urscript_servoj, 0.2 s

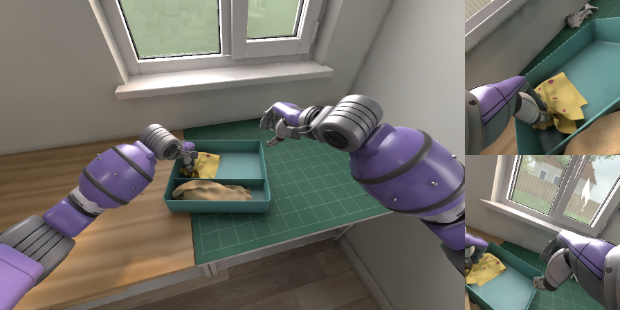R joints 69 41 -40 120 35 -66 48, 557 -79 213, 27 32 -91, 92 19 34, 39, tips 15 20 124, 21 74 126, 4 74 125, -13 74 122. L joints 64 33 -42 94 29 -73 34, 583 170 34, -4 1 -100, -100 8 4, 0, tips 15 -37 126, 22 -50 126, 2 -47 125, -13 -47 122. Torso joints 430. Base. Head 2 45. Camera 168 3 515, 71 3 -71, 4 -100 0
servoj([1.2054, 0.7123, -0.7025, 2.0976, 0.6163, -1.1559, 0.8335]) # right
rq_move(150) # right
set_thumb([0.015, 0.020, 0.124]) # right
set_index([0.021, 0.074, 0.126]) # right
set_middle([0.004, 0.074, 0.125]) # right
set_ring([-0.013, 0.074, 0.122]) # right
servoj([1.1110, 0.5806, -0.7309, 1.6382, 0.5114, -1.2734, 0.5913]) # left
rq_move(255) # left
set_thumb([0.015, -0.037, 0.126]) # left
set_index([0.022, -0.050, 0.126]) # left
set_middle([0.002, -0.047, 0.125]) # left
set_ring([-0.013, -0.047, 0.122]) # left
set_torso([0.430])
set_base([0.000, 0.000, 0.0000])
set_head([0.0364, 0.7838])

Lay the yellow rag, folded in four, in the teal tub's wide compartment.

set_index([0.021, 0.074, 0.125]) # right
servoj([1.1322, 0.5864, -0.7159, 1.6870, 0.5073, -1.3012, 0.6064]) # left
set_thumb([0.020, -0.075, 0.107]) # left
set_index([0.018, -0.028, 0.115]) # left
set_middle([0.005, -0.037, 0.119]) # left
set_head([0.0341, 0.7838])
